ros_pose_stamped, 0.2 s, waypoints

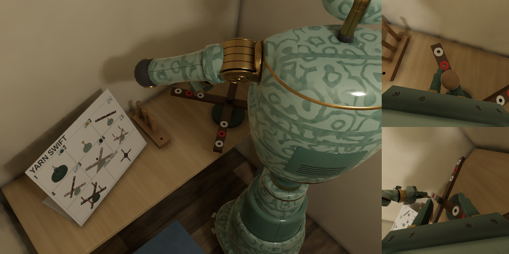R 319 46 166, 57 79 -23, 49 -55 -68, 62. L 343 372 160, 39 38 -84, 71 -70 1, 17. Base. Camera -690 325 1261, 60 4 -80, 7 -100 0
right_pose: {position: {x: 0.3188, y: 0.0455, z: 0.1659}, orientation: {x: -0.781, y: -0.070, z: -0.404, w: 0.471}}
right_gripper: {position: 0.0616}
left_pose: {position: {x: 0.3434, y: 0.3722, z: 0.1600}, orientation: {x: -0.883, y: -0.373, z: -0.264, w: 0.103}}
left_gripper: {position: 0.0169}
base: {forward: 0.0000, left: 0.0000, turn_left: 0.000}

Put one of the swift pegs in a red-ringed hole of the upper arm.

right_pose: {position: {x: 0.3190, y: 0.0454, z: 0.1659}, orientation: {x: -0.781, y: -0.070, z: -0.404, w: 0.471}}
left_pose: {position: {x: 0.3435, y: 0.3723, z: 0.1578}, orientation: {x: -0.884, y: -0.373, z: -0.264, w: 0.103}}
left_gripper: {position: 0.0000}
